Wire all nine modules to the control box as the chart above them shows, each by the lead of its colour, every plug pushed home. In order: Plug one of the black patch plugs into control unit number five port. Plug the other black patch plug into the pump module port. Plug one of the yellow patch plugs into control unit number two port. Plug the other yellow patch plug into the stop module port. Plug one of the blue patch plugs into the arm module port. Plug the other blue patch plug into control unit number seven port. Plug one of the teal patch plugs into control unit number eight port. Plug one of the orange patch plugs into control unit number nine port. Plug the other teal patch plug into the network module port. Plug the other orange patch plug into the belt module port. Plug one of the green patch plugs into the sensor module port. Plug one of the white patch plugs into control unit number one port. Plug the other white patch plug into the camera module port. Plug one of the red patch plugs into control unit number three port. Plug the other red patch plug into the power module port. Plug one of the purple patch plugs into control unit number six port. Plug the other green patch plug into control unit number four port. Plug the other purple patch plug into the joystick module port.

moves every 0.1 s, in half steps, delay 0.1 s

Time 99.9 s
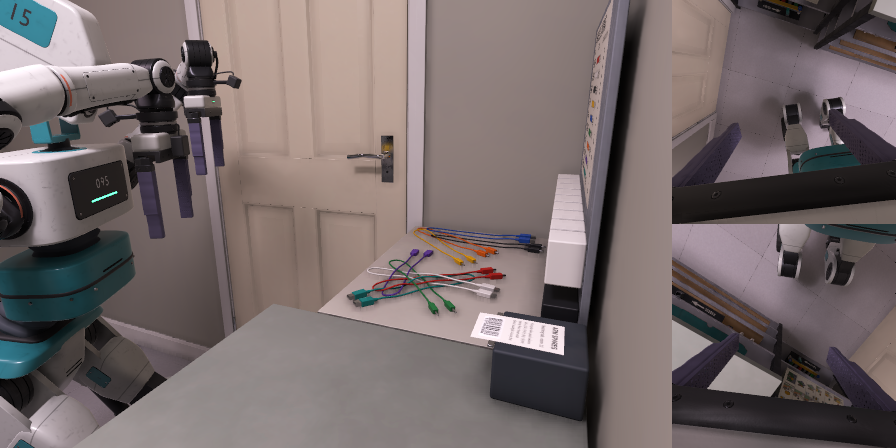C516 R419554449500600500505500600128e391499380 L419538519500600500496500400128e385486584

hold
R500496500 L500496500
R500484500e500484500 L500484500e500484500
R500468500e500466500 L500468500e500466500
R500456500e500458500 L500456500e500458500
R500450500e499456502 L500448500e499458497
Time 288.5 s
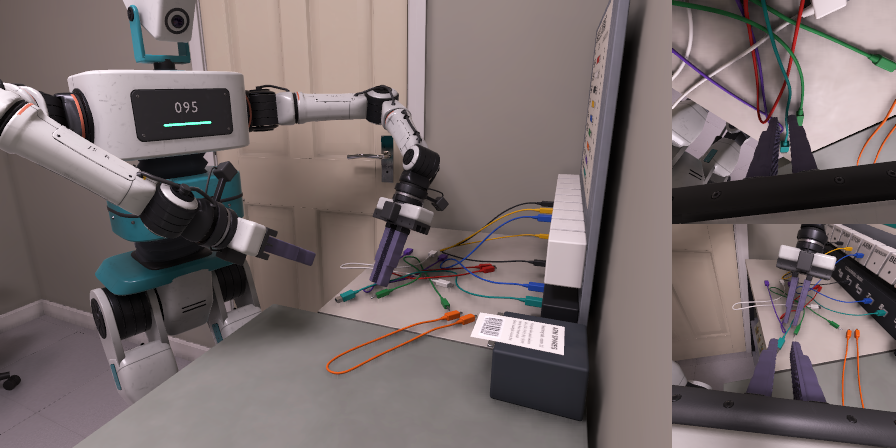C516 R483567435563550559568500427019e383487379 L517593461463590476554500416014e528504545

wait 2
L502488501502500496500
L504466502506502492500e500474496
L514454504507506488500
L523458507511508485500
L536468513512508481500
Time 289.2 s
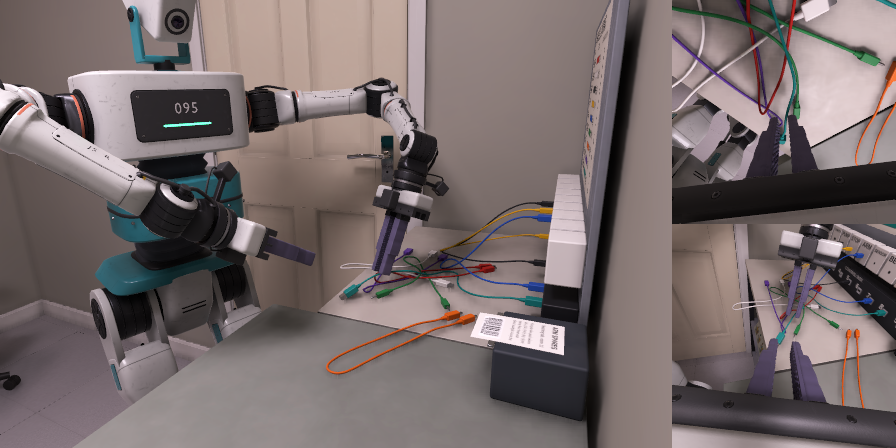C516 R483567435564550559568500427019e383487379 L519586461469593481551500414014e528499545

L549478518512510477500
L558486522513512475500
L564488523515512474500
L570490525515512474500e499476482
L572496526513512473500
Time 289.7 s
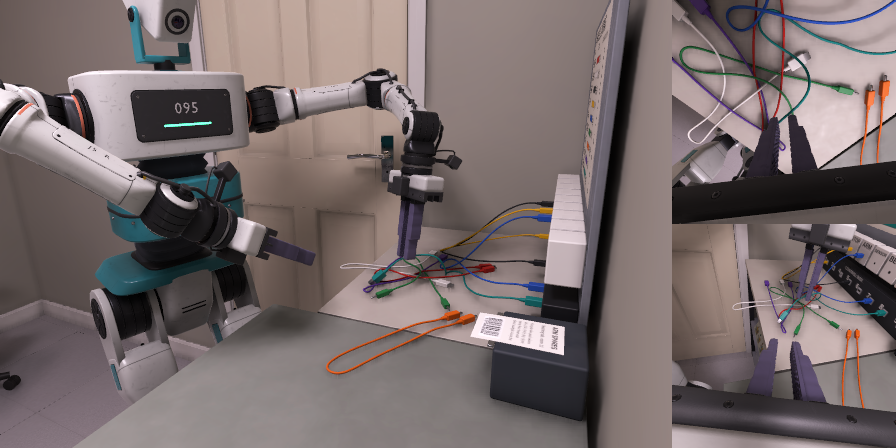C516 R483567435563550559568500427019e383487379 L534580467490599495542500409014e528494542

L576508525512512472500
L582522528511512474500
L577526523509510478500
L560524518507508483500
L537516511505506489500
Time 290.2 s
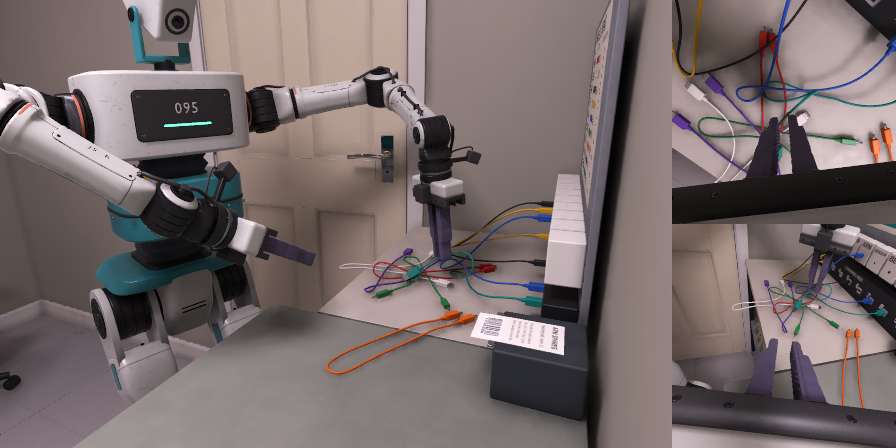C516 R483567435563550559568500427019e383487379 L555584473513599505532500405014e528493539

L516506504
hold
hold
hold
hold
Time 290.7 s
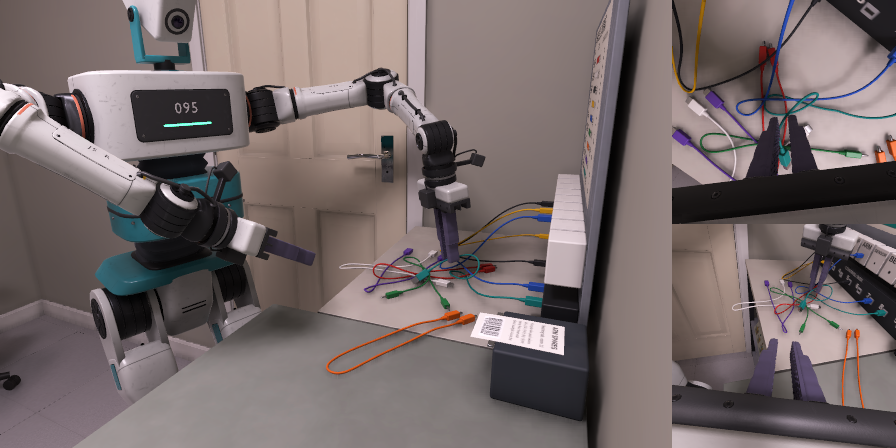C516 R483567435563550559568500427019e383487379 L558586474516599506530500405014e528494538

hold
L498500499
hold
hold
L500500500500500500493
L500500500500500500493
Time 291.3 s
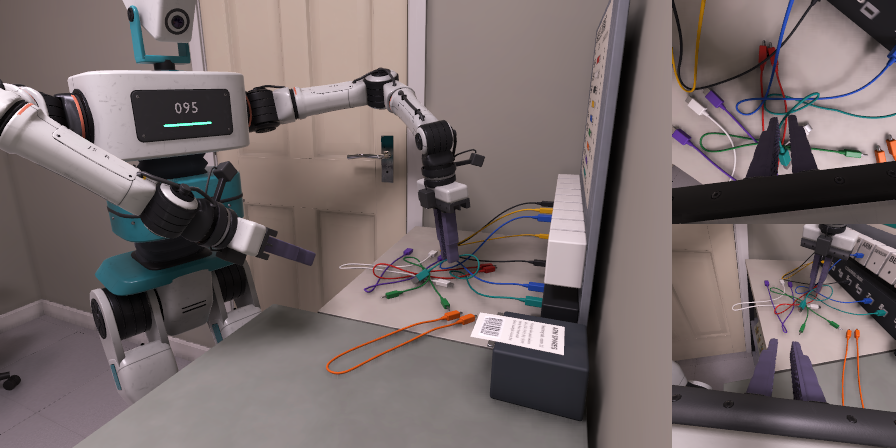C516 R483567435563550559568500427019e383487379 L558586474516599506531500405014e528494538

L500500500500500500493
L500500500500500500495
hold
hold
hold
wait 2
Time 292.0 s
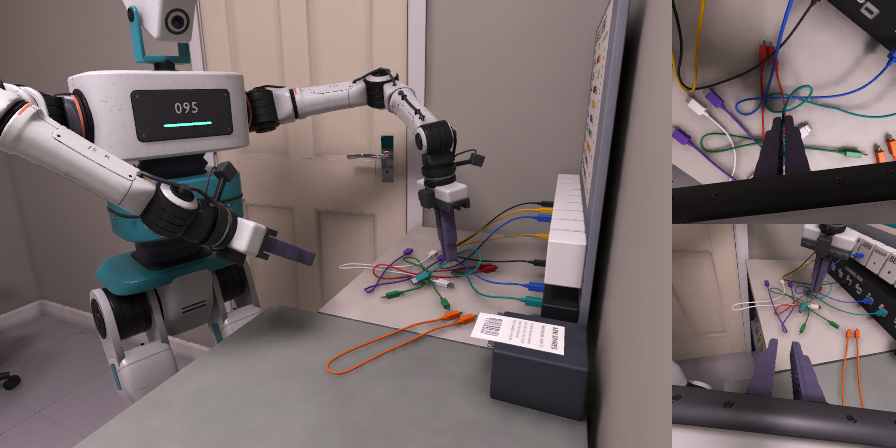C516 R483567435563550559568500427019e383487379 L558586474516599506531500405004e528494538

hold
hold
L498496499498500506500
L496492500495498511500
L494490500494496515500
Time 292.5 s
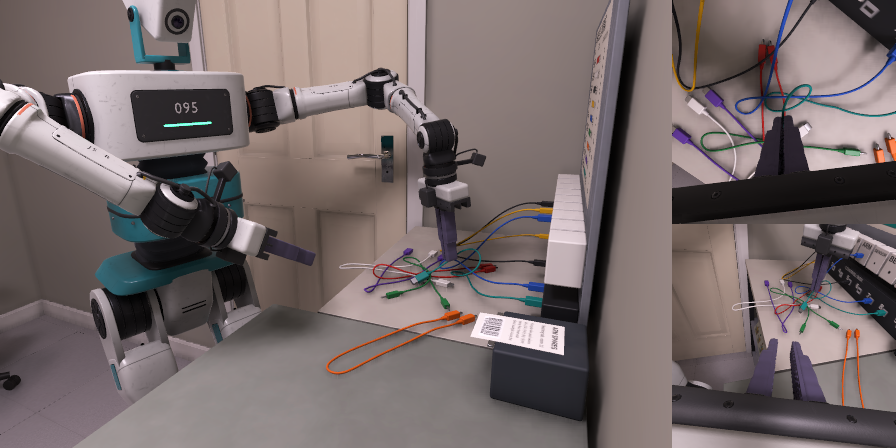C516 R483567435563550559568500427019e383487379 L558585474513599504531500405003e528494539

L494490498494496515500
L494490498494498515500
L494490498494498515500e500496500
L496490498494498515500
L494490498494498515500
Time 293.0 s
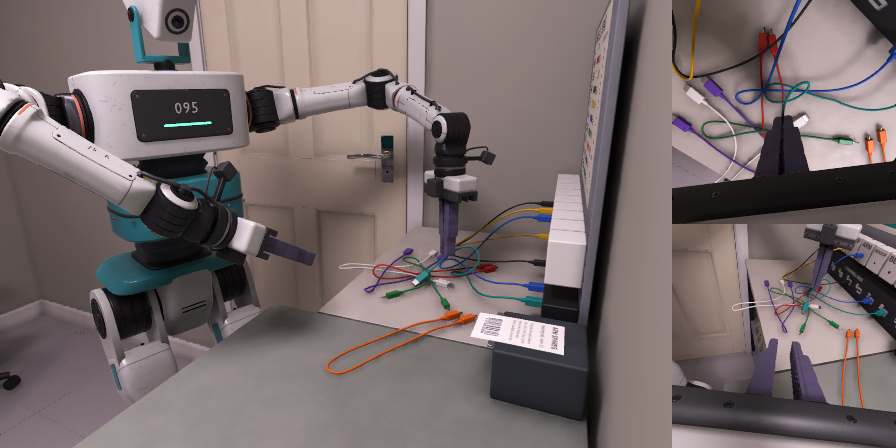C516 R483567435563550559568500427019e383487379 L556582473499600499533499406003e528494540

L494490500495496517500
L494490498496496516500
L494488498494498515500
L494488498494498515500
L496490500494496515500
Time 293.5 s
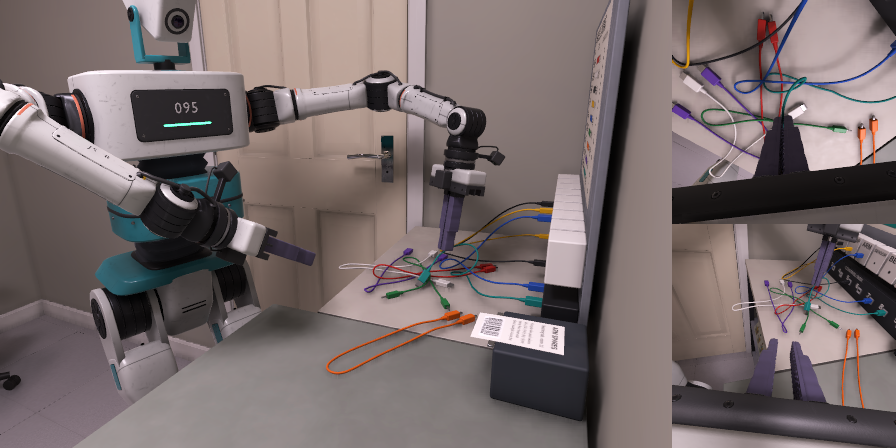C516 R483567435564550559568500427019e383487379 L555579473484599493536499407003e528495540

L494490498494496515500
L494488498494498515500
L496490498497498512500
L498496499497498507500
L499498497
